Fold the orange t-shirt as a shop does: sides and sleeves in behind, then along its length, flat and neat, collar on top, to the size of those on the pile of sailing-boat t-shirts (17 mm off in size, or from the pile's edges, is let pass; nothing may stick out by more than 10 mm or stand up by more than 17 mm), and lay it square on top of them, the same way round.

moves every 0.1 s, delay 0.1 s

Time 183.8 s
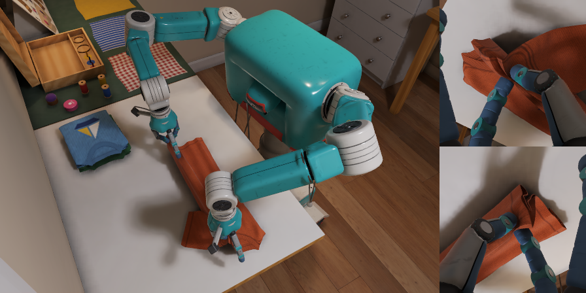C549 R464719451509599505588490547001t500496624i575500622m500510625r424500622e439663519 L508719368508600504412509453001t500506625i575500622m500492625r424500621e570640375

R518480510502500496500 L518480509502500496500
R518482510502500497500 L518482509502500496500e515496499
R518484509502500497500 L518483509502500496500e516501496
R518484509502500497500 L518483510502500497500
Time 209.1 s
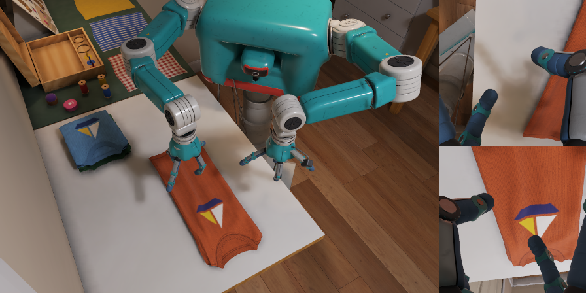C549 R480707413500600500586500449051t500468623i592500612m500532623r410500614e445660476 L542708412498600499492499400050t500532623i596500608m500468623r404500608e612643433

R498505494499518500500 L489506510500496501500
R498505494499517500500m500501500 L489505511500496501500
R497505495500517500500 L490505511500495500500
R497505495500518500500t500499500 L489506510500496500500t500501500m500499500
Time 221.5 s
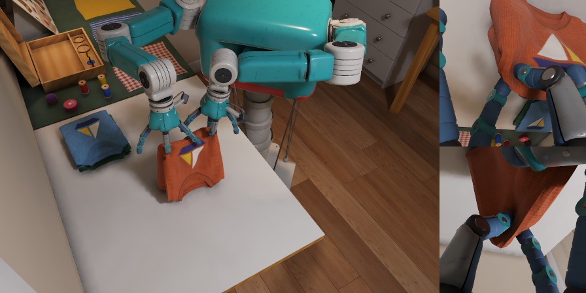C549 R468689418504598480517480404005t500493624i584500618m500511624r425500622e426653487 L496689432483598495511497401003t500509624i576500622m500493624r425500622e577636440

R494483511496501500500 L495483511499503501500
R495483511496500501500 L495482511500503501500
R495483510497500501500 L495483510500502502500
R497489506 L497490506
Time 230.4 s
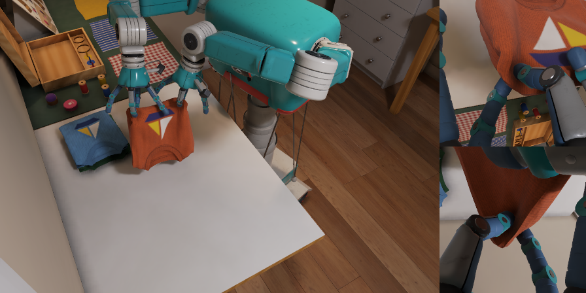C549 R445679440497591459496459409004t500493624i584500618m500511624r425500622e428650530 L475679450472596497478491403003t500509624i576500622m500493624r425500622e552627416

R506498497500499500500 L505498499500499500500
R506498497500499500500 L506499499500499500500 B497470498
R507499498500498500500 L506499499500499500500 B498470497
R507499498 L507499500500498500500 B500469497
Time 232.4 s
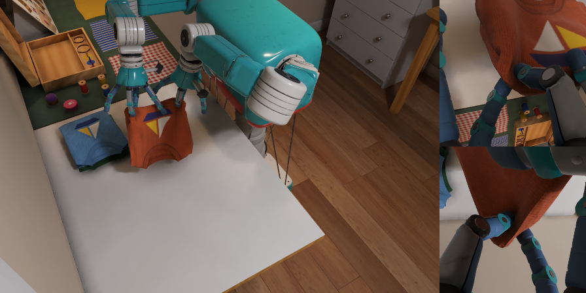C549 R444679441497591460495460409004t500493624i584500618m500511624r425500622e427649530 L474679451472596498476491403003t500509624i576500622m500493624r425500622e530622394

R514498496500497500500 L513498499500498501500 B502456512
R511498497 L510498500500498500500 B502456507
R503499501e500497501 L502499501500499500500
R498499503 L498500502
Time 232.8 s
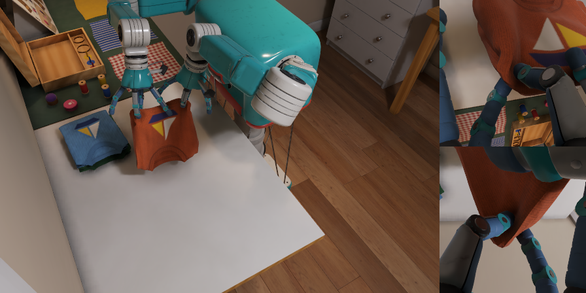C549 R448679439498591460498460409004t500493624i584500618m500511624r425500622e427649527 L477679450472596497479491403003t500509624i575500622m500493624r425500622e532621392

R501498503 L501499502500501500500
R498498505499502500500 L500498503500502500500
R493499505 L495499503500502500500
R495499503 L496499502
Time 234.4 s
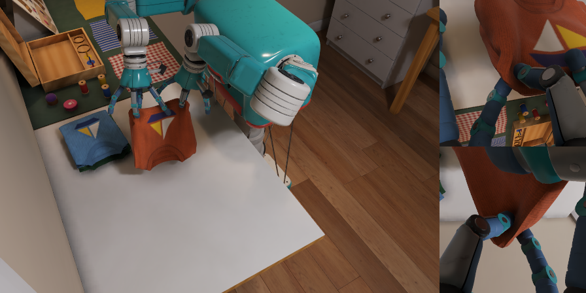C549 R447679439498591459497459409004t500493624i584500618m500511624r425500622e426649528 L476679450472596497478491403003t500509624i575500622m500493624r425500622e532622393

hold
R501498500
hold
hold
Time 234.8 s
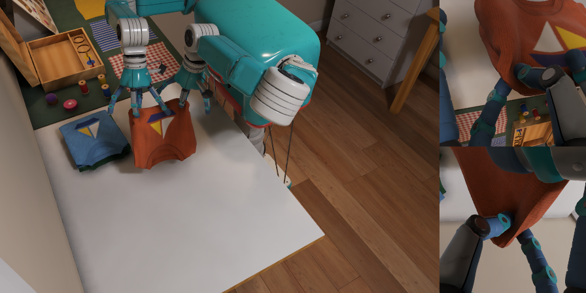C549 R447679440498591459497459409004t500493624i584500618m500511624r425500622e426649528 L476679450472596497478491403003t500509624i575500622m500493624r425500622e532622393

hold
hold
hold
hold
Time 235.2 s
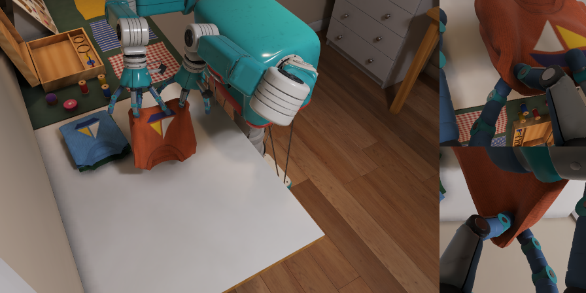C549 R447679440498591459497459409004t500493624i584500618m500511624r425500622e426649528 L476679450472596497478491403003t500509624i575500622m500493624r425500622e531622393

hold
hold
hold
hold
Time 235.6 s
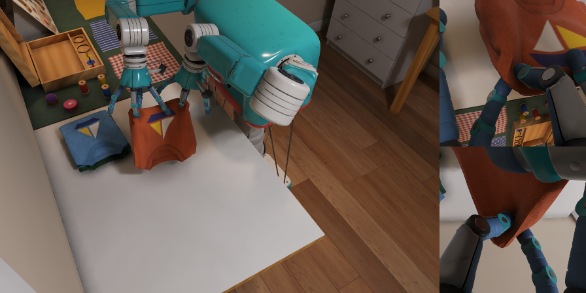C549 R447679440498591459497459409004t500493624i584500618m500511624r425500622e426649528 L476679450472596497478491403003t500509624i575500622m500493624r425500622e531622393

hold
hold
hold
hold
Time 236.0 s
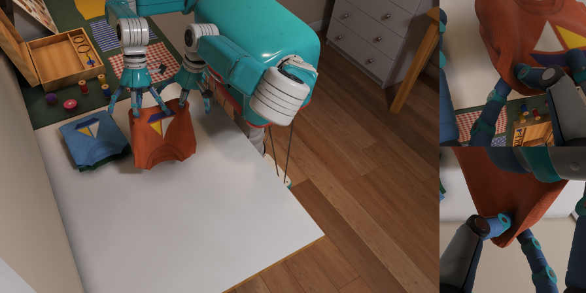C549 R447679440498591459497459409004t500493624i584500618m500511624r425500622e426649528 L476679450472596497478491403003t500509624i575500622m500493624r425500622e531622393

hold
B498500505
B494500516
L503498501 B490500532
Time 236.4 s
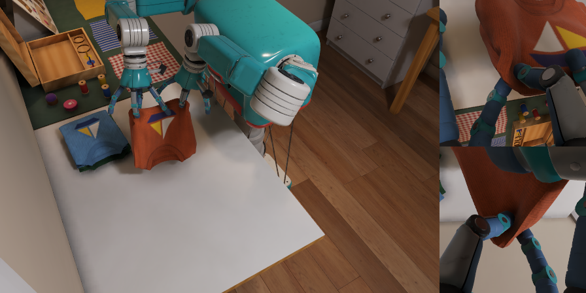C549 R447679439498591459497459409004t500493624i584500618m500511624r425500622e426649528 L477680450472596497479491403003t500509624i575500622m500493624r425500622e532622393

R504498500 B486500545
R503498500 B482502555
R501499500 L501499500 B479503564
R500499500 B477504575
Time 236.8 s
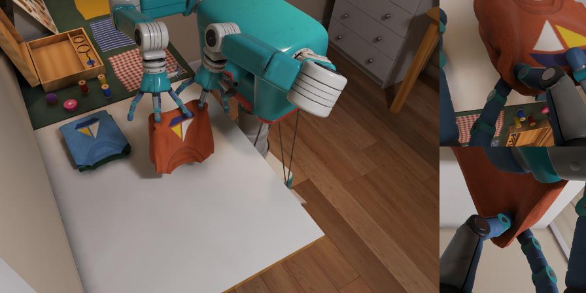C549 R464679434503591459509459409004t500493624i584500618m500511625r425500622e430649521 L492679449473596494491491401003t500509624i575500622m500493624r425500622e551622398

L501499500 B476506584
B475507591
R500499500 L500499500 B476508597
B478511594
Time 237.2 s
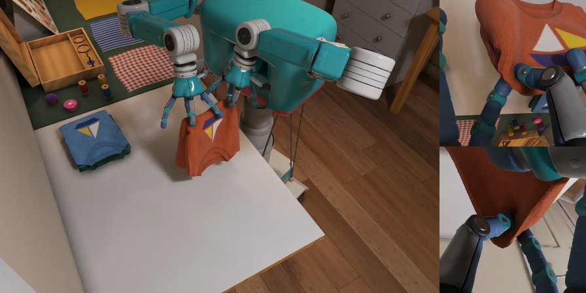C549 R488679431511591460525459412004t500493624i584500618m500511625r425500622e439649510 L512679450474596489509491401003t500509624i575500622m500493624r425500622e579622410

R500499499 B481512587
L500499500 B485515576
B490516566
B495517552
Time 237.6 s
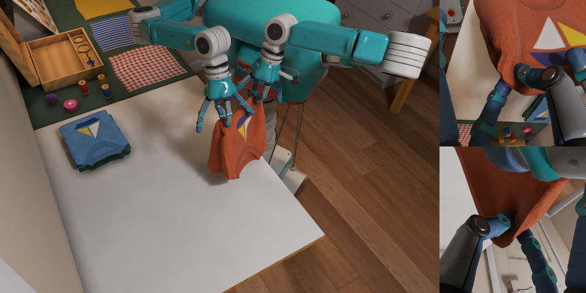C549 R507679430516591462538459417004t500493624i584500618m500511624r425500622e449649500 L529679453476596485523491403003t500509624i575500622m500493624r425500622e603622426

hold
R498499500 L498499500 B502520508
R498499501 B503520487
R499498502 B502521470
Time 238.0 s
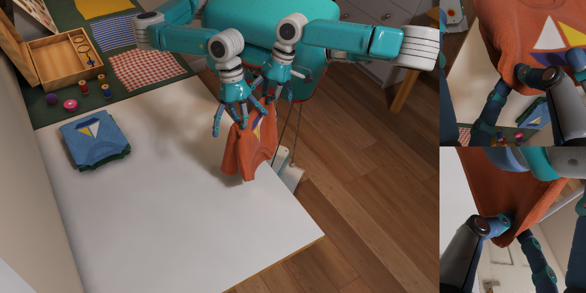C549 R517679428520591464545459420004t500493624i584500618m500511624r425500622e453649493 L536680453478596483532491406003t500509624i575500622m500493624r425500622e614622433

R500498502 L500498502 B502520457
R499498502 B501518455
B501517447
R499499500 B502515440
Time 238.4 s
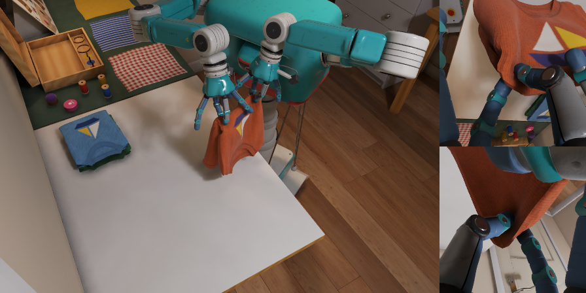C549 R503679433515591462534459415004t500493624i584500618m500511624r425500622e449649504 L526679455475596486519491402003t500509624i575500622m500493624r425500622e602622426

L499499501 B502513436
B502512428
B503509425
R500499501 B503507423
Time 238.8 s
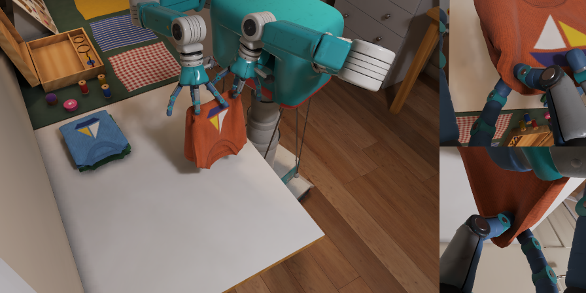C549 R487679442508591460519459411004t500493624i584500618m500511624r425500622e445649523 L513680460474596491502491400003t500509624i575500622m500493624r425500622e581622417

B503505422
B503502422
B503500424
B503497427
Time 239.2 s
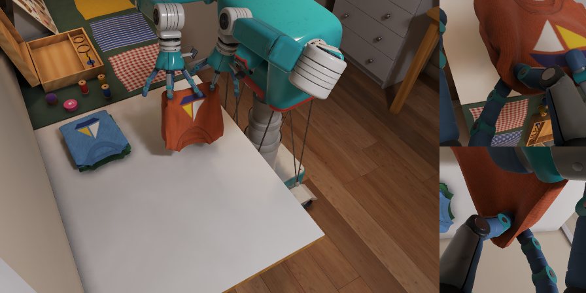C549 R466679460497591459496459409004t500493624i584500618m500511624r425500622e445649546 L496679470472596498477491403003t500509624i575500622m500493624r425500622e553622412

B503495433
B502493439
B502490448
B501488457
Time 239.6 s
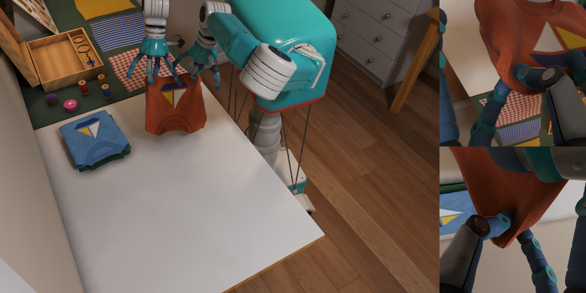C549 R452679476489591460478459412004t500493624i584500618m500511624r425500622e449649565 L483680480472596503458491410003t500509624i575500622m500493624r425500622e527622412

B500486468
L502498500 B500485475
B501484483
R502498499 L502498500 B503483495
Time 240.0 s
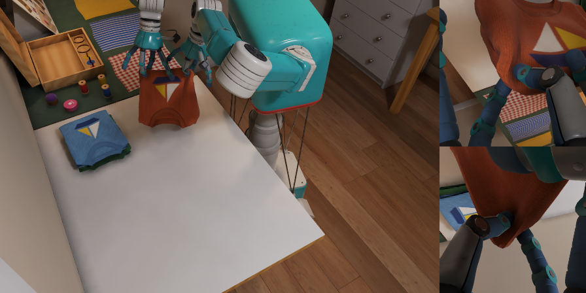C549 R447679484486591461470459414004t500493624i584500618m500511624r425500622e453649574 L479679485472596505451491413003t500509624i575500622m500493624r425500622e515622413

R501498499 L501499500 B511483510
L501499500 B523483532
R497500500 L498500500 B533484563
B540486584
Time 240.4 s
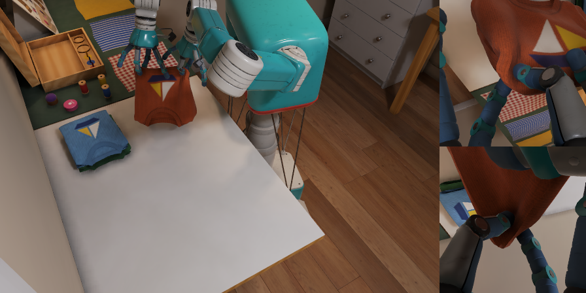C549 R444678484485591461470459414004t500493624i584500618m500511624r425500622e450649574 L475679485472596506450490414003t500509623i575500622m500493624r425500622e509622413

R503499497 B543488591
L501498500 B541491587
B535493578
B527495563
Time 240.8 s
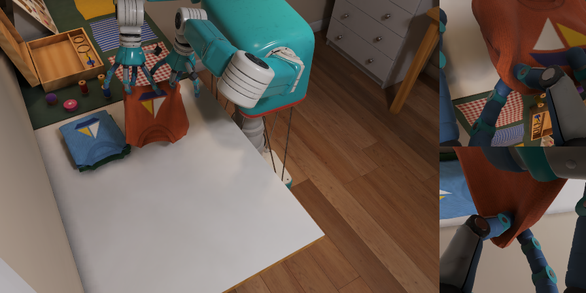C549 R438679461493591460486459410004t500493624i584500618m500511624r425500622e429649554 L468679468472596500467491406003t500509624i575500622m500493624r425500622e516622405

B516496541
R501497502 L502498501
L502498502
R501498502
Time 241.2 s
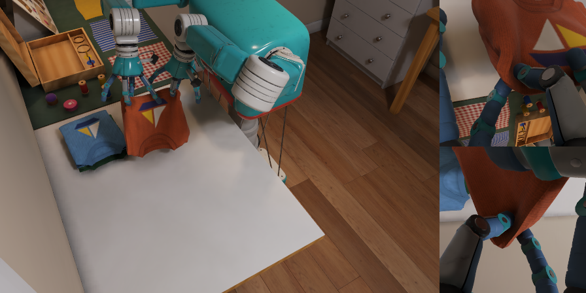C549 R439679452497591459494459409004t500493624i584500618m500511624r425500622e421649541 L469679462472596498476491403003t500509624i575500622m500493624r425500622e523622403

hold
L500499500
hold
hold
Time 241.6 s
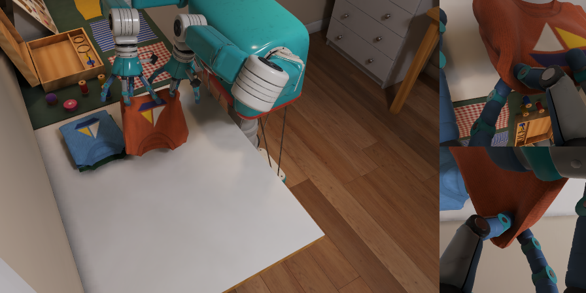C549 R439679452497591459495459409004t500493624i584500618m500511624r425500622e420649541 L469680462472596498476491403003t500509624i575500622m500493624r425500622e523622403

hold
hold
hold
hold
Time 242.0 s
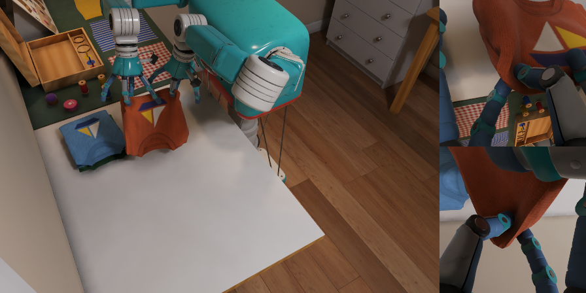C549 R439679452497591459495459409004t500493624i584500618m500511624r425500622e420649541 L469680462472596498476491403003t500509624i575500622m500493624r425500622e523622403

hold
hold
hold
hold
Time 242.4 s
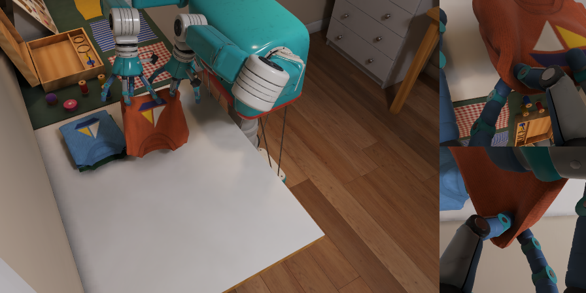C549 R439679452497591459495459409004t500493624i584500618m500511624r425500622e420649541 L469679462472596498476491403003t500509624i575500622m500493624r425500622e523622403

hold
hold
hold
hold
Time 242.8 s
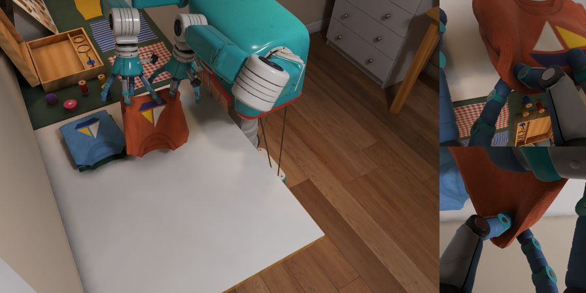C549 R439679452497591459495459409004t500493624i584500618m500511624r425500622e420649541 L469679462472596498476491403003t500509624i575500622m500493624r425500622e523622403

hold
hold
hold
hold
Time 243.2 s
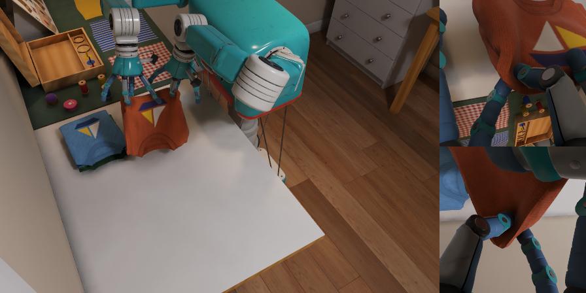C549 R439679452497591459495459409004t500493624i584500618m500511624r425500622e420649541 L469679462472596498476491403003t500509624i575500622m500493624r425500622e523622403

R496498497498499500500 L496498499498497498500
R491498494496497499500 L490497497496494497500
R488498494496497498500 L487497497495494496500
R488498494496497498500 L487498497494494496500
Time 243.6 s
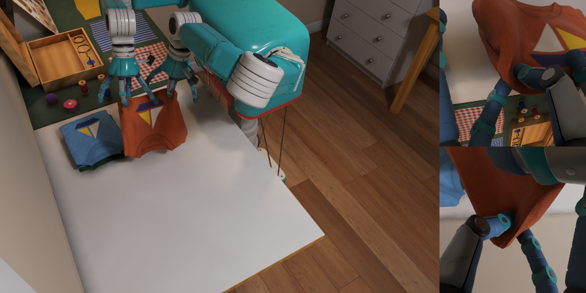C549 R437679450499590456497456410004t500493624i584500618m500511624r425500622e420650541 L466679461475597493481488403003t500509624i575500622m500493624r425500622e520621404

R490497492495497499500 L488498496494493496500
R490498493495497499500 L488497497495493497500
R490498493496497498500 L488497497495493497500
R490498493496497498500 L488497496495493496500
